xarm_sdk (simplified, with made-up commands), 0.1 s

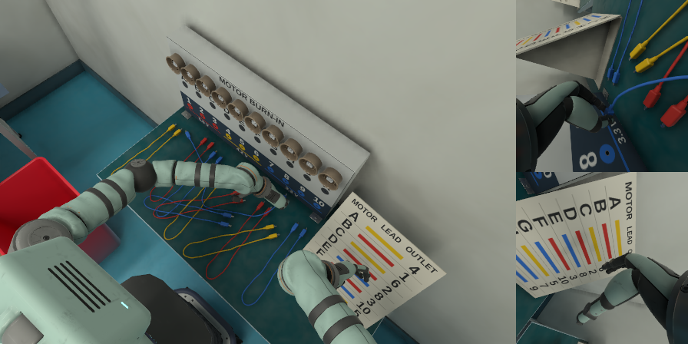R 459 -298 284, -10 -56 -82, 98 -18 0, 81, tips 13 -10 103, 18 89 104, 3 90 105. L 616 -5 66, 53 1 -85, -1 100 0, 2, tips 14 -29 104, 14 -48 105, 5 -38 53. Base. Camera 227 -186 1075, 36 27 -89, 66 -75 4
right.set_servo_cartesian([459.3, -298.5, 284.4, 179.9, 34.8, 79.4])
right.set_gripper_position(850)
right.move_thumb(12.6, -10.4, 103.3)
right.move_index(17.8, 89.0, 104.3)
right.move_middle(3.4, 89.6, 105.3)
left.set_servo_cartesian([616.3, -5.0, 65.9, 179.7, 31.9, -179.4])
left.set_gripper_position(16)
left.move_thumb(14.2, -28.7, 103.7)
left.move_index(13.7, -48.0, 105.1)
left.move_middle(5.1, -37.5, 53.1)
base.move(0.0, 0.0, 0.0)

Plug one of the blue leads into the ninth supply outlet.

right.set_servo_cartesian([459.6, -297.4, 284.6, 179.8, 34.9, 79.4])
right.move_thumb(12.6, -10.3, 103.3)
left.set_servo_cartesian([606.8, 43.8, 62.4, 179.8, 33.6, -180.1])
left.set_gripper_position(1)
left.move_thumb(16.7, -50.1, 94.7)
left.move_index(17.6, -26.7, 94.4)
left.move_middle(5.0, -37.6, 53.1)
